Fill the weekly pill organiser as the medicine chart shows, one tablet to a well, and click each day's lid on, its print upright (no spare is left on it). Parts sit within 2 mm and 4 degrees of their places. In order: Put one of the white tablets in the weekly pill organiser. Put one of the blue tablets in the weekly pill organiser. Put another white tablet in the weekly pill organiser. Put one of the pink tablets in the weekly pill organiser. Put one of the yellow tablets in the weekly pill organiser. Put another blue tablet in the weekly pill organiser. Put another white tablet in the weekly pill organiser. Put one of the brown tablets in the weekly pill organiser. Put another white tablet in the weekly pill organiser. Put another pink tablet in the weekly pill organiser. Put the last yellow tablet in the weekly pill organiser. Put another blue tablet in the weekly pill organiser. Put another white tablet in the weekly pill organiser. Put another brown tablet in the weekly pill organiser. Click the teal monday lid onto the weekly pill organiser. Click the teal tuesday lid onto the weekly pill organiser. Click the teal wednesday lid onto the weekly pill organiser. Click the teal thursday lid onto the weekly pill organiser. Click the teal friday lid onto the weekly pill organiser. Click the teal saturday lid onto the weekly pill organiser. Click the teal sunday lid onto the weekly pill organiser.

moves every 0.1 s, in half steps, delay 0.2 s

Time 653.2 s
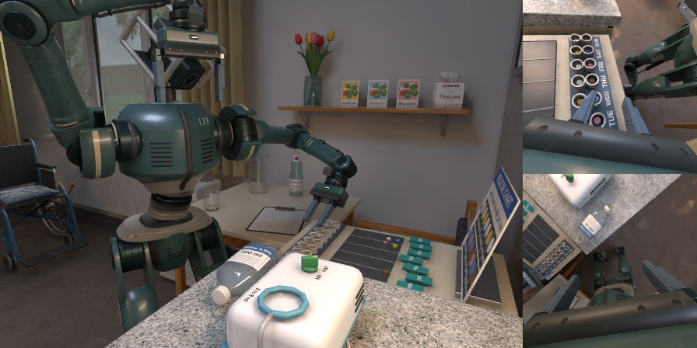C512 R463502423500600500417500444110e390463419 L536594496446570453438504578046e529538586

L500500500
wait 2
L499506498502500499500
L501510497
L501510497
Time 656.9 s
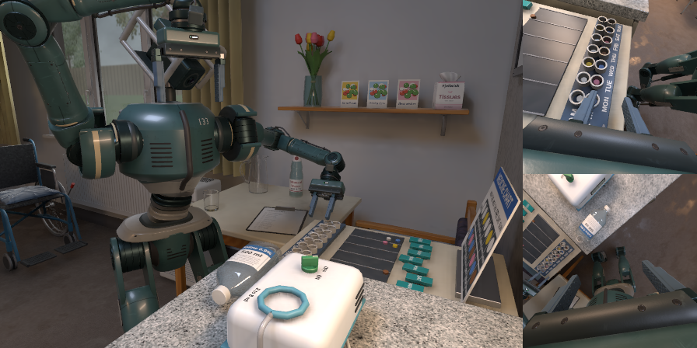C512 R463502423500600500417500443110e390463419 L544596511466569436414504550046e509542597

L502504499502500499500
L504502498
L504502498
L504502498
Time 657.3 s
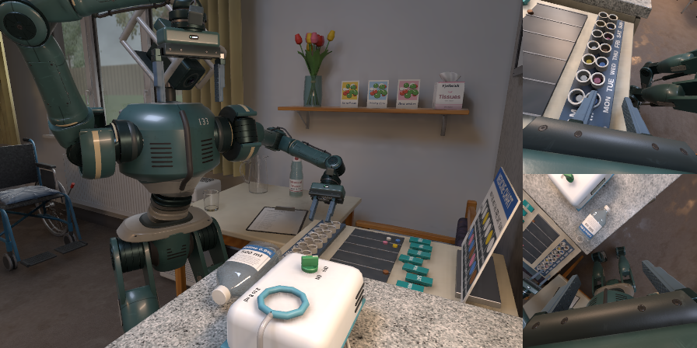C512 R463502423500600500417500444110e390463419 L544598510466570437414504550046e510542597

L502500499502500499500
L502498499
L502486499
L502474499
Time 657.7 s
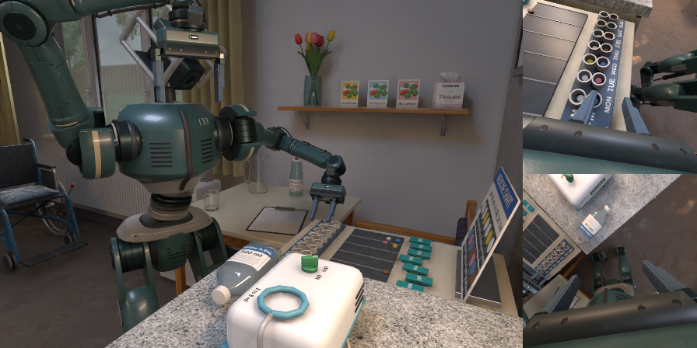C512 R463502423500600500417500444110e390463419 L544598510467571437414504551046e510542597

L502474499
L507484495
L520498490498500501500
L531510485e531508485
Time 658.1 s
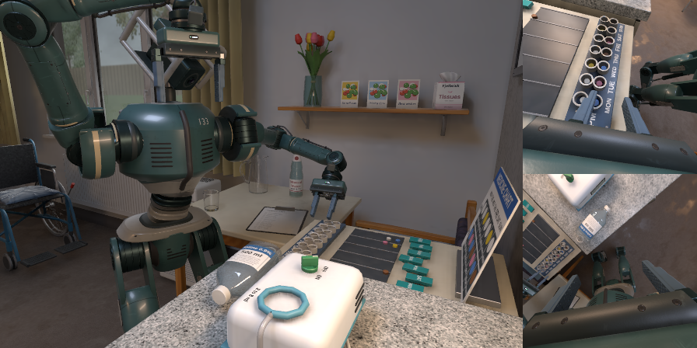C512 R463502423500600500417500444110e390463419 L545593510467571437414504550046e511541597

L524510490e521508489
hold
hold
hold
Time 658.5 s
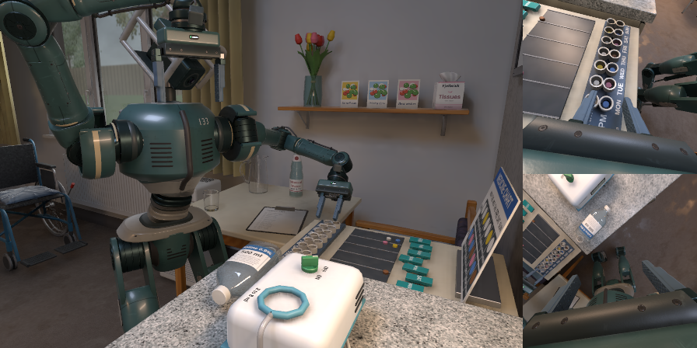C512 R463502423500600500418500443110e390463419 L550594508466570437414504550046e515542595

hold
L499512498
L498520496
L501518497
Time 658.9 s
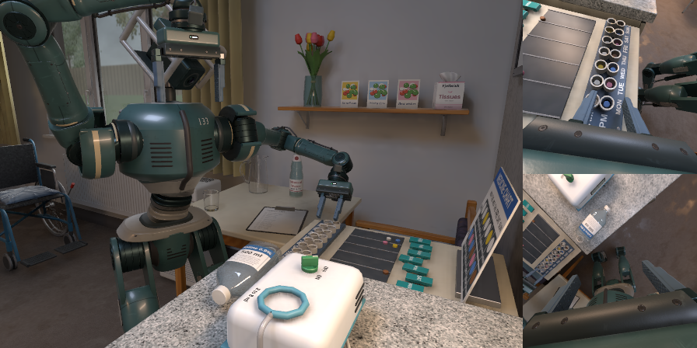C512 R463502423500600500417500444110e390463419 L550594508467570437414504550046e515542595

L502510499
L502504499
L501502497
L503502497
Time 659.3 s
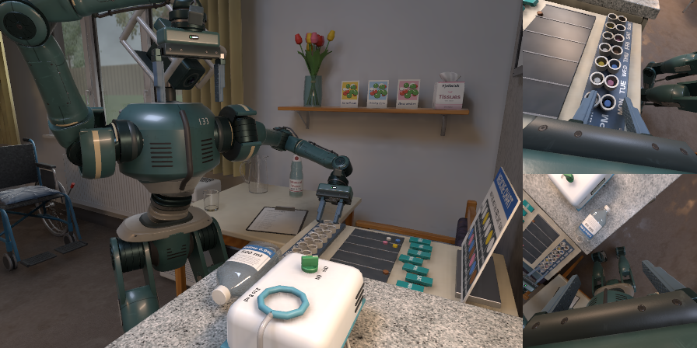C512 R463502423500600500417500444110e390463419 L550598507467570437414504550046e516542594

L504502498
L504500498
hold
L498498501
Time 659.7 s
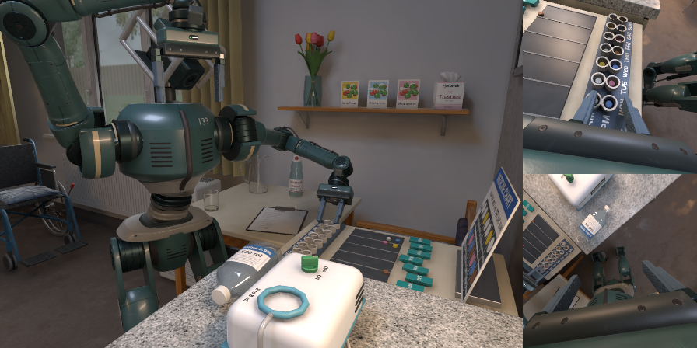C512 R463502423500600500417500444110e390463419 L550598507467570437414504550046e516542594

L494498502
L494500502
L498504501
L502504499
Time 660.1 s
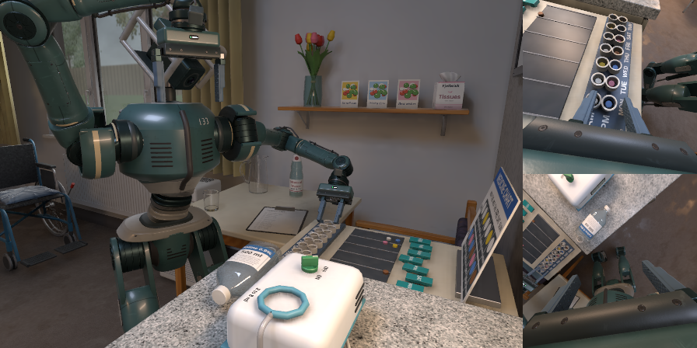C512 R463502423500600500417500444110e390463419 L549597507467570437414504550046e516542594

L504502498
L504502498
L504502498
hold
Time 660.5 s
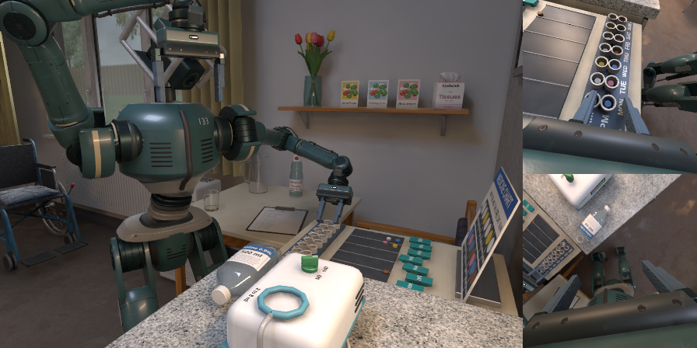C512 R463502423500600500417500444110e390463419 L550598507467570437414504550046e516542594

L502498499
L502486499
L499476498
L501476497
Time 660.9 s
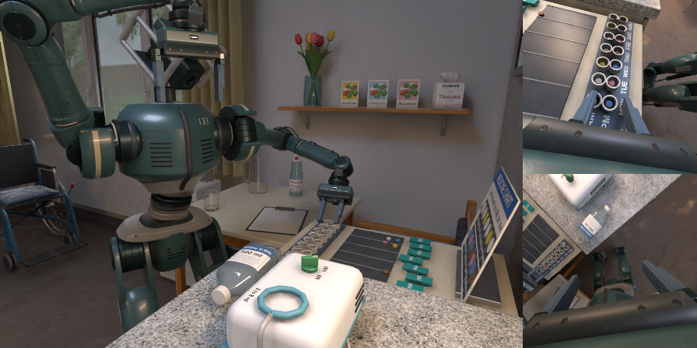C512 R463502423500600500417500443110e390463419 L550597507467570437414504550046e517542594

L507480495e502504499
L527486487501500502500
L548492475502500504500
L565498464502500506500
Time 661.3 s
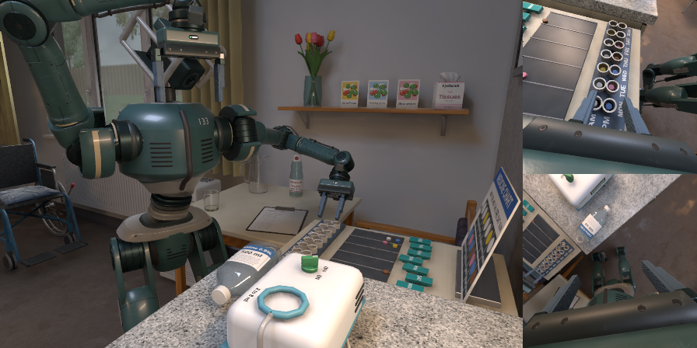C512 R463502423500600500417500444110e390463419 L551593506467570437414504550046e517541594

L572502459502500506500
L560502466502500504500
L538504477
L518502490
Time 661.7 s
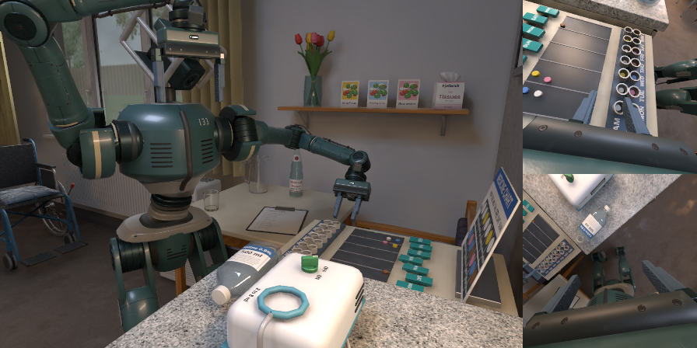C512 R463502423500600500417500443110e390463419 L563592499464570438414500551046e530539586

L506500498
L500500500501500502500
hold
hold
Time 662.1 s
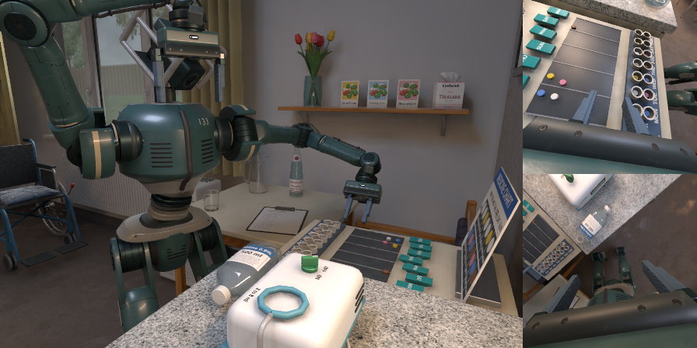C512 R463502423500600500417500443110e390463419 L569592496463570438414500551046e535537581

hold
L499500503
L495500504
L482502510e482514514
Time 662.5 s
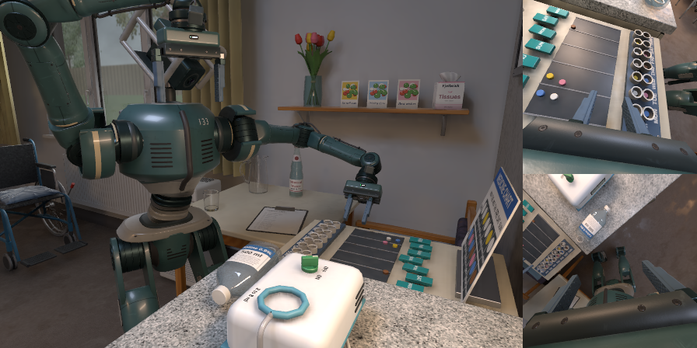C512 R463502423500600500417500444110e390463419 L568592496463570439414499551046e536537581

L470504517e471516523
L469508519
L476512515
L488508507
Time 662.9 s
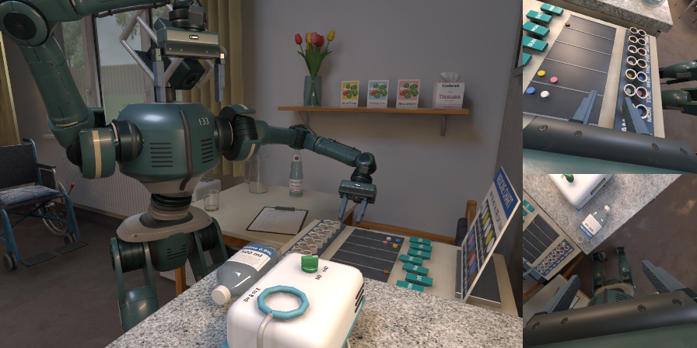C512 R463502423500600500418500443110e390463419 L564593499463570438414499551046e532539584

hold
L498500501
hold
L500500500
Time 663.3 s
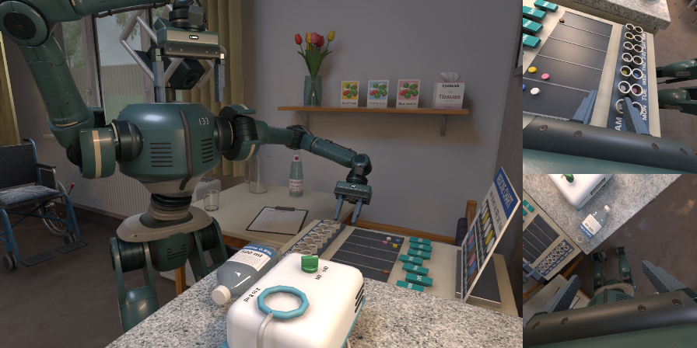C512 R463502423500600500417500444110e390463419 L562594501463570439414499551046e529540586

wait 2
L501512497
L501522497
L501518497
L500510500
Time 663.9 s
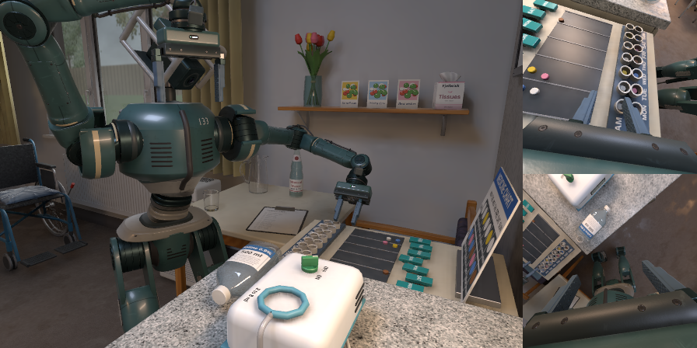C512 R463502423500600500417500444110e390463419 L562595500463570439414499551046e530539586

L498504501
L497504503501500497500
L495504504
L495504504502500499500
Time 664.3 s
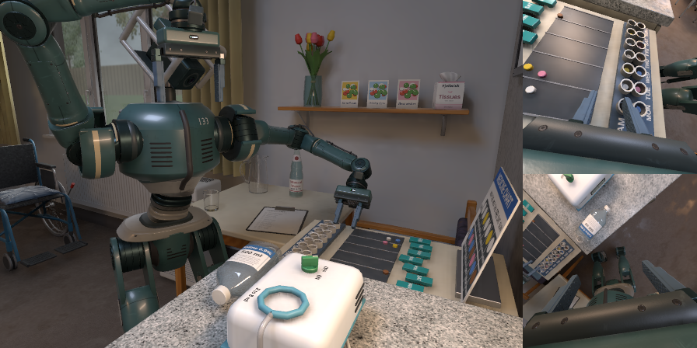C512 R463502423500600500417500444110e390463419 L562597500463569438414499551046e530539585

L497502503
L499498503502500499500
L500486500
L500476500
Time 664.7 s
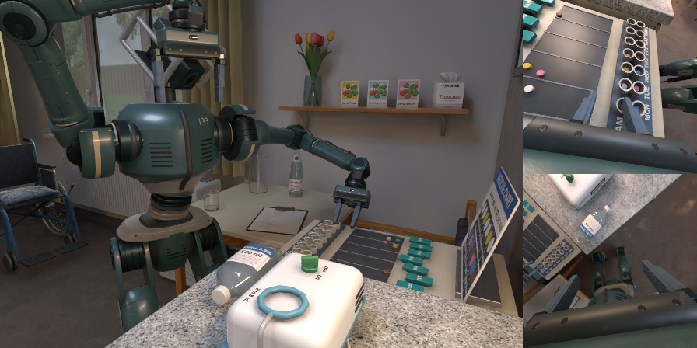C512 R463502423500600500417500444110e390463419 L561597501463570439414499550046e530539586

L502474499
L505480496
L519488488
L532494482498500501500
